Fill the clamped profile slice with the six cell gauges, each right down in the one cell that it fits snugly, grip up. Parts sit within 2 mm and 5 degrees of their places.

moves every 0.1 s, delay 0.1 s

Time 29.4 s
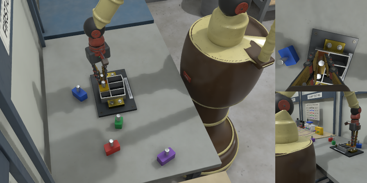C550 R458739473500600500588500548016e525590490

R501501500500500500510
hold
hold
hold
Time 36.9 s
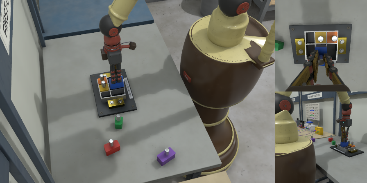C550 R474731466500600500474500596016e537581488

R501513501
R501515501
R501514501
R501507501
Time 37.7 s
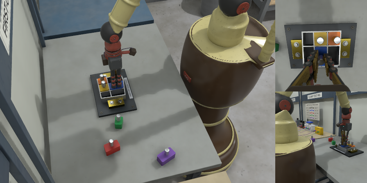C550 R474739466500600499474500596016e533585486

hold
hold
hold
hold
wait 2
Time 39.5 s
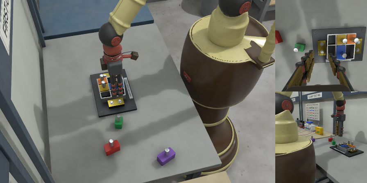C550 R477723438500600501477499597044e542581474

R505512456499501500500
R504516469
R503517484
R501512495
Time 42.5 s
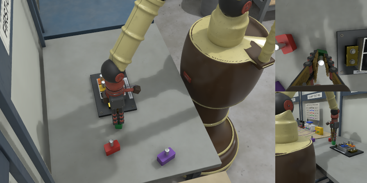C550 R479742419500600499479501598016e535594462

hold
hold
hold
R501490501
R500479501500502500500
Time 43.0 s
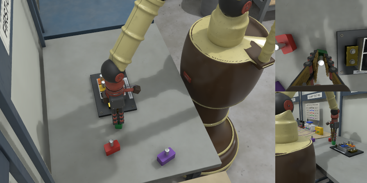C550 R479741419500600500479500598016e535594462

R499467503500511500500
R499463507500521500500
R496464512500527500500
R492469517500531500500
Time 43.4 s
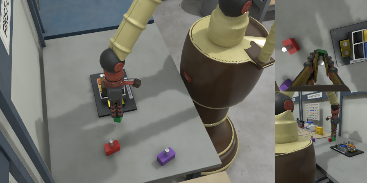C550 R478727421499600499505501600016e540585467

R490477524501533499500
R488484528501533500500
R487490531500532500500
R486493532500532500500
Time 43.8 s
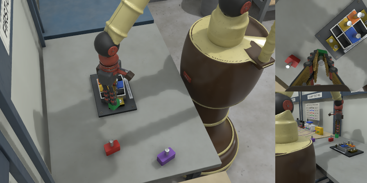C550 R473720432500600499551501586016e540581474

R487497533500533500500
R487501533501532500500
R486506535501526500500
R486510535501519501500
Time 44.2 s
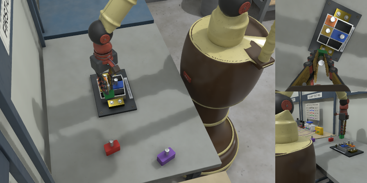C550 R467721446500600499583500556016e537582480

R490515526500510501500
R495516515
R499510506
hold
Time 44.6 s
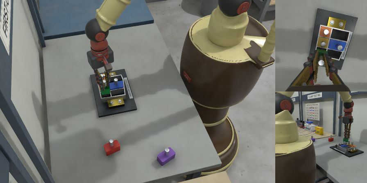C550 R463728454500600499588500548016e533585482

hold
R501498500500500500500
hold
R500504501
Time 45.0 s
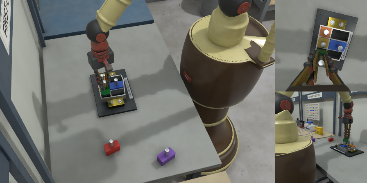C550 R463727453500600500588501548016e533585482

R500508501500500499500
R501510501
R500508501
R501510501
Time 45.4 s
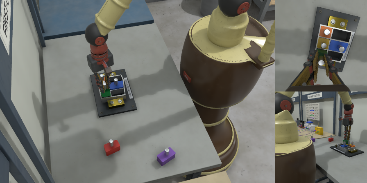C550 R463732453501600500588499548016e531587481

R501513501
R501515501
R501514501
R501508501
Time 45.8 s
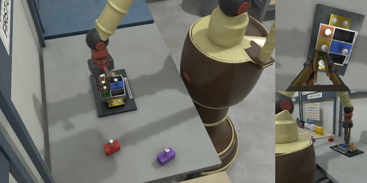C550 R463738453501600500588499548016e528591480

hold
hold
R501500501500500500510
hold
hold
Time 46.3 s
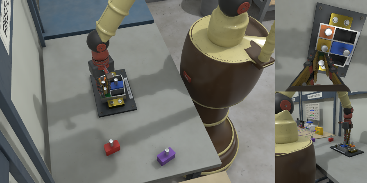C550 R463739453500600499588500548016e528591480

hold
hold
hold
hold
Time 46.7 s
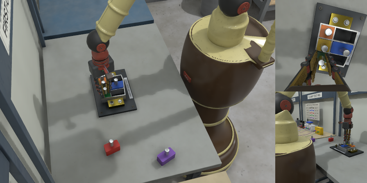C550 R463739453500600500588500548025e528591480

hold
R501496501
R501488501
R501476498500500500518
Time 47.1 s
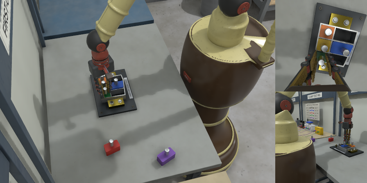C550 R463737453500600500588500548026e529590480

R503465492
R505465478
R507475461
R508487448
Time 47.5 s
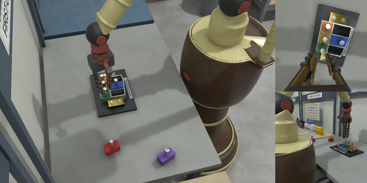C550 R465725444500600500588500548034e535584478

R509496442
R510499442
R511498443
R511498444
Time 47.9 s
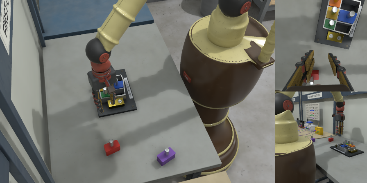C550 R469724419500600501588499548044e536588466

R510500444499500501500
R509504447
R508508453
R506512465
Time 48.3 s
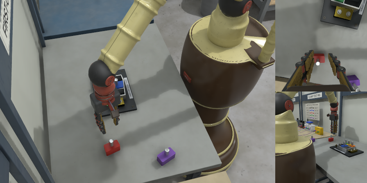C550 R473726396500600501588500548044e537595453

R504513480
R502511492
hold
hold
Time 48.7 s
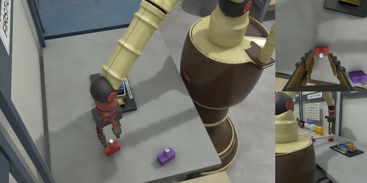C550 R474731390500600500588500548044e536599449

hold
hold
R501505501
R500511502
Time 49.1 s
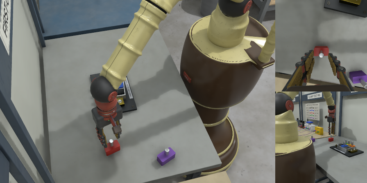C550 R474731390499600500588501548044e536600449

R500518502500501499500
R500519502500501500486
R501517502500500500500
R501512502
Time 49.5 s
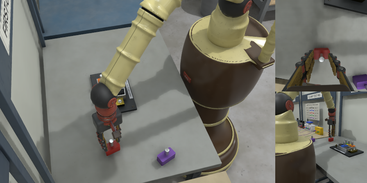C550 R474740390500600500588500548044e533604447

R501505501
hold
hold
R501499502500500500470
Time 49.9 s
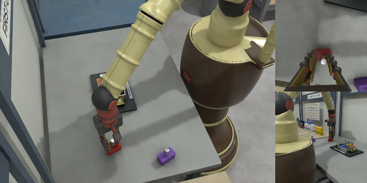C550 R474741390500600500588500548030e533605447

hold
hold
hold
hold
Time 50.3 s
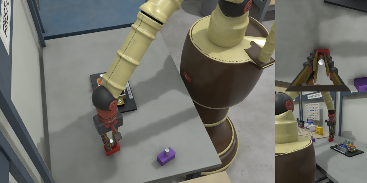C550 R474742390500600500588500548016e533605447

R500498501
hold
hold
hold
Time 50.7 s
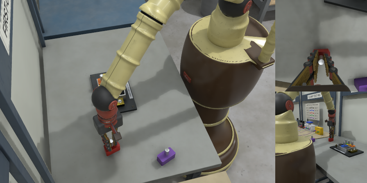C550 R474742390500600500588500548015e533605447

hold
R500490501
R500480502500498500500
R500468504500490500500
R501463508500481500500
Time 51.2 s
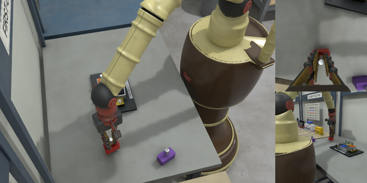C550 R474735391500600500585500553015e535601449

R501467511499474500500
R501475515500470500500
R501483518500469499500
R501485520500469500500
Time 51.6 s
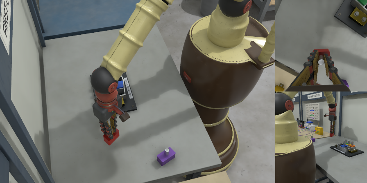C550 R474724396500600499556501583015e538593454

R502488522500468500500
R501489524500468500500
R502492525501468500500
R502494525501468500500
